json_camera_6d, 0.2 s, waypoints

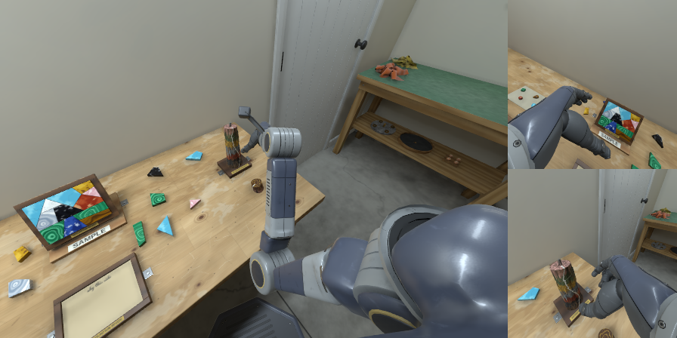R -16 -90 629, -55 29 79, 41 -73 55, 40, tips 15 9 125, 15 84 126, 7 44 74, -10 40 66, -21 39 60. L -512 151 280, 11 -13 98, 99 11 -10, 96, tips 15 12 123, 21 -106 124, 4 -106 125, -13 -107 122, -28 -104 102. Base. Head -21 48. Camera 1395, 0 -67 -74
{"right": {"position": [-0.016, -0.090, 0.629], "rotation": [-0.729, -0.624, -0.281, 0.411, -0.727, 0.549], "gripper": 0.040, "thumb": [0.015, 0.009, 0.125], "index": [0.015, 0.084, 0.126], "middle": [0.007, 0.044, 0.074], "ring": [-0.010, 0.040, 0.066], "little": [-0.021, 0.039, 0.060]}, "left": {"position": [-0.512, 0.151, 0.280], "rotation": [0.095, -0.985, -0.142, 0.989, 0.110, -0.101], "gripper": 0.096, "thumb": [0.015, 0.012, 0.123], "index": [0.021, -0.106, 0.124], "middle": [0.004, -0.106, 0.125], "ring": [-0.013, -0.107, 0.122], "little": [-0.028, -0.104, 0.102]}, "base": [0.000, 0.000, 0.000], "head": [-0.370, 0.836]}

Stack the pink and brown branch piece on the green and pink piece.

{"right": {"position": [-0.011, -0.068, 0.627], "rotation": [-0.664, -0.716, -0.217, 0.557, -0.667, 0.496], "gripper": 0.040, "thumb": [0.015, 0.009, 0.125], "index": [0.015, 0.084, 0.126], "middle": [0.007, 0.044, 0.074], "ring": [-0.010, 0.040, 0.065], "little": [-0.021, 0.039, 0.060]}, "left": {"position": [-0.511, 0.151, 0.280], "rotation": [0.096, -0.985, -0.141, 0.989, 0.110, -0.100], "gripper": 0.096, "thumb": [0.015, 0.012, 0.123], "index": [0.021, -0.106, 0.124], "middle": [0.004, -0.106, 0.125], "ring": [-0.013, -0.107, 0.122], "little": [-0.028, -0.104, 0.102]}, "base": [0.000, 0.000, 0.000], "head": [-0.370, 0.835]}
